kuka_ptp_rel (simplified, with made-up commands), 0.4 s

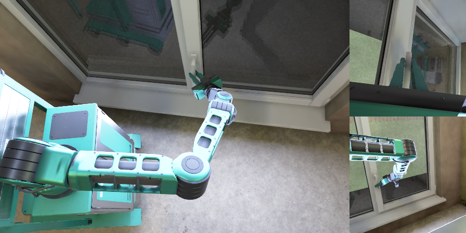R joints 12 98 61 81 9 38 61, 736 415 538, -40 80 -45, -90 -44 1, 17. Camera 753 -211 1592, -11 36 -93, 99 -5 -14

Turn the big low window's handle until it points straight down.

PTP_REL {A1 1.74, A2 -1.70, A3 -0.53, A4 2.76, A5 -0.33, A6 -2.91, A7 -1.33}
GRIP(35.8)
